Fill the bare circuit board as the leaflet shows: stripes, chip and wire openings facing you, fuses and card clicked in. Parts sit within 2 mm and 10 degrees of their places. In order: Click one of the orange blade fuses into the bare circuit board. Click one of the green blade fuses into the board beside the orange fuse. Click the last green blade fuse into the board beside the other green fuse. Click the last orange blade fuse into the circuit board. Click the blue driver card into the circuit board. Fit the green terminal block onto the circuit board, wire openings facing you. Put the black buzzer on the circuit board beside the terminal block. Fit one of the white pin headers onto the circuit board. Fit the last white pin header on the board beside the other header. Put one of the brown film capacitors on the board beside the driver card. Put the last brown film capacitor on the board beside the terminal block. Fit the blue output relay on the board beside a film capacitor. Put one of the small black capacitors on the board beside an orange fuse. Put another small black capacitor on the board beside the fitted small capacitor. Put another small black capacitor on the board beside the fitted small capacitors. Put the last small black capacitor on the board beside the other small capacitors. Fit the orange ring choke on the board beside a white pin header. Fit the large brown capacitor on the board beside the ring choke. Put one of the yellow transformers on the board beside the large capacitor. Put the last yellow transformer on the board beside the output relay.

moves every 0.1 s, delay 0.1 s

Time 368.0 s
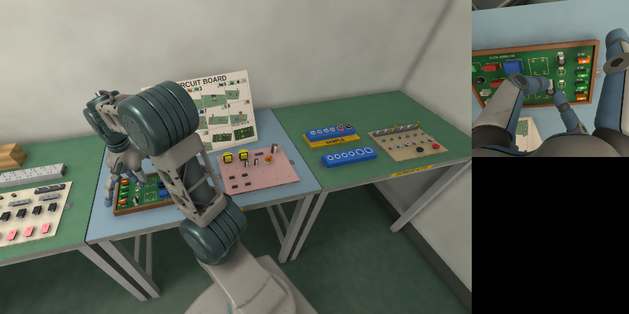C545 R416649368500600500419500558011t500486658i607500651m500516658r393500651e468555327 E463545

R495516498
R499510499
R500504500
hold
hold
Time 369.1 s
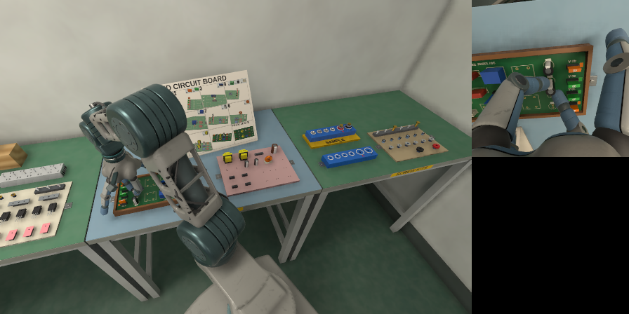C545 R412656366500600500419499558011t500486658i607500651m500516658r393500651e463556328 E463545

R501503499
R500503500
R500503500
R500503500
hold
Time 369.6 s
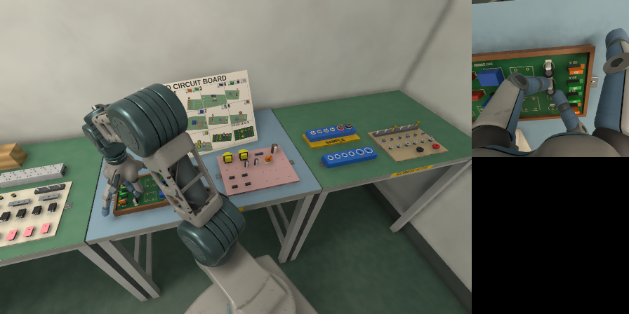C545 R413658366498600501418498557011t500486658i607500651m500516658r393500651e464556328 E463545

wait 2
Rt500502499m500495498
Rt500501500m500500499
Rt500498500m500502500
Rt500496500m500504500
Rt500495500m500504500
Rt500496500i502500499r498500499
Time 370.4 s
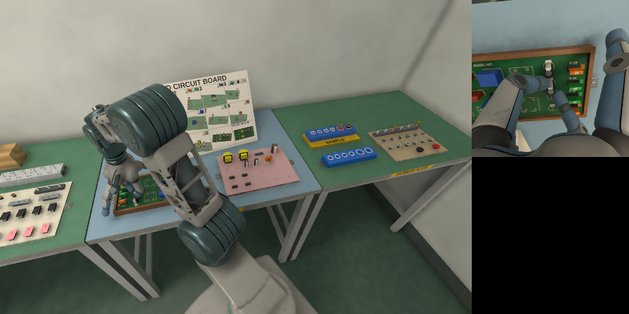C545 R412658366498600501418498558016t500483658i607500651m500518659r393500651e464556328 E463545

Ri509500494m500501499r491500494
Rt500500499i513500491m500499499r487500491
R500497500i513500490r488500491
R500492500i509500492r491500493
R504487501i505500495r495500495
